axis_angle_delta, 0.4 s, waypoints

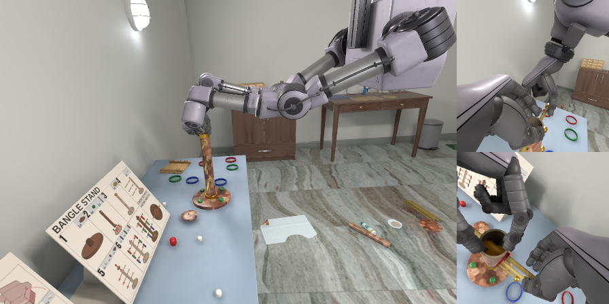R 666 -159 1058, -34 0 -94, 94 10 -34, 19, tips 15 30 124, 22 63 125, 5 64 125, -11 40 66, -27 37 59. L 656 -83 1096, -35 -61 -71, -72 66 -21, 22, tips 15 -28 124, 22 -66 125, 5 -66 125, -11 -40 66, -27 -38 60. Base. Camera 498 920 1380, 6 -93 -36, -100 -4 -7

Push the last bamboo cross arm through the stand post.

right position: 0.6 0.0 1.8; gripper: 1.9; thumb: 0.0 -0.1 0.0; index: 0.0 0.0 0.0; middle: 0.0 0.0 0.0; ring: 0.0 0.0 0.0; little: 0.0 0.0 0.1
left position: -0.2 0.0 -0.5; rotation: 0.60 0.76 -0.25 0.8; gripper: 2.9; thumb: -0.8 0.4 0.0; index: 0.0 0.0 0.0; middle: 0.0 -0.6 0.3; ring: 0.0 0.0 0.0; little: 0.0 0.0 0.0
base: 0.0 0.0 0.0
